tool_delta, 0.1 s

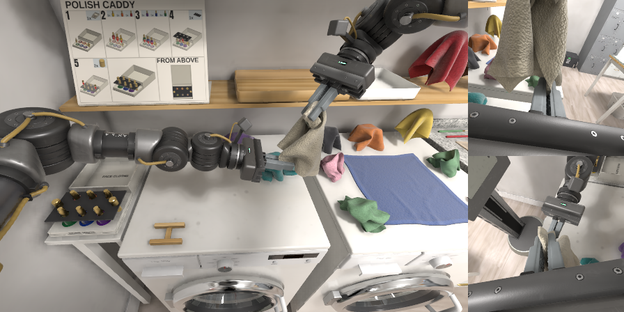R 165 210 380, -59 71 -39, -56 -1 83, 7. L 136 342 357, 98 20 -1, -1 -1 -100, 3. Base. Head -3 41. Camera 557, 0 66 75, 100 0 0

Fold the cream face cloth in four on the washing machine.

R489493500491507509499 L507501467504492499498 B500500500 E500500
